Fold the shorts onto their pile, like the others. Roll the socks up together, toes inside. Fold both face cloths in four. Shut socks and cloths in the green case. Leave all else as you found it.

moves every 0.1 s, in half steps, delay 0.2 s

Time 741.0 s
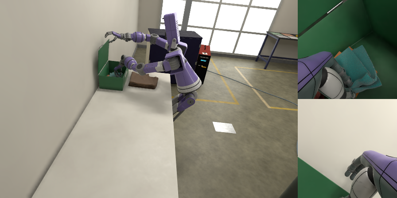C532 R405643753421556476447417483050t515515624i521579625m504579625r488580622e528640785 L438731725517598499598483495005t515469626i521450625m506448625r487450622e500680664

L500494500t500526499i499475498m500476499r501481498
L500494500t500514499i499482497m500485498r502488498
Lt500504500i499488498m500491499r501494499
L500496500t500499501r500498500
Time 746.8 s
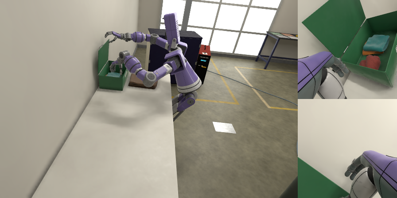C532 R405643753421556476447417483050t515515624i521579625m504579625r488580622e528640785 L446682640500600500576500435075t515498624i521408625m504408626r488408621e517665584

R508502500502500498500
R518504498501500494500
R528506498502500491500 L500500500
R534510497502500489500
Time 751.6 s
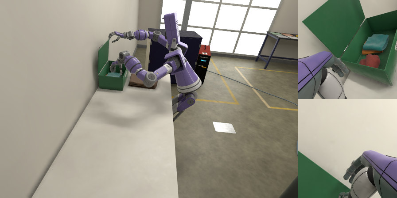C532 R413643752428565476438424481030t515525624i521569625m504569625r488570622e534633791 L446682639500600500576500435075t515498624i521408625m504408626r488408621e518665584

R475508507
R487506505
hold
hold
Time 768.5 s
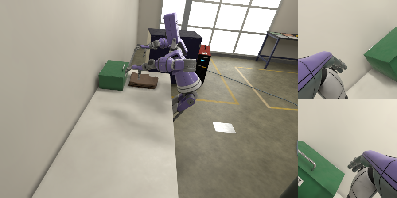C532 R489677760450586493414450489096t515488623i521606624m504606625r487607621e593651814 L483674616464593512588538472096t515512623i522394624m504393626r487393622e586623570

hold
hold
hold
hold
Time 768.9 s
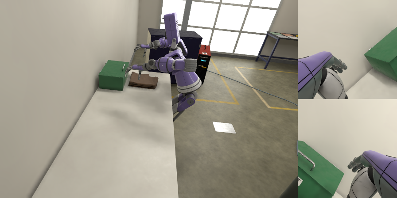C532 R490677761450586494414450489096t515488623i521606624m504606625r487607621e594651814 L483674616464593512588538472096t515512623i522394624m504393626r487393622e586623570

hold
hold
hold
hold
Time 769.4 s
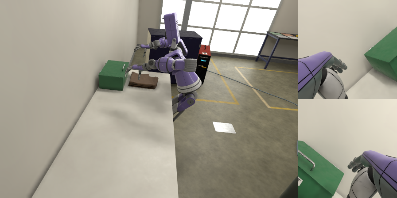C532 R490677761450586494414450489096t515488623i521606624m504606625r487607621e594651814 L483674616464593512588537472096t515512623i522394624m504393626r487393622e586623570

hold
hold
hold
hold
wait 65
done
